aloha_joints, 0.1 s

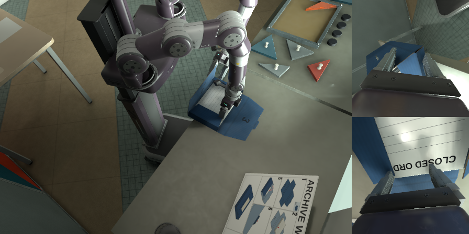R joints -22 74 2 100 16 9 24, 384 -50 37, -9 1 -100, 31 95 -2, 93. L joints 20 91 -6 107 -120 -45 50, 285 124 47, -25 -75 -61, 60 38 -71, 72. Torso joints 934. Base. Camera 421 -655 1029, -24 44 -87, 95 30 -11
[0.346, 1.580, -0.099, 1.869, -2.088, -0.793, 0.876, 0.76, -0.378, 1.294, 0.030, 1.745, 0.283, 0.157, 0.413, 0.99, 0.934, 0.000, 0.000, 0.000]

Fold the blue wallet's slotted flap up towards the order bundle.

[0.316, 1.584, -0.107, 1.844, -2.071, -0.814, 0.907, 0.61, -0.379, 1.311, 0.024, 1.733, 0.254, 0.165, 0.450, 0.99, 0.934, 0.000, 0.000, 0.000]
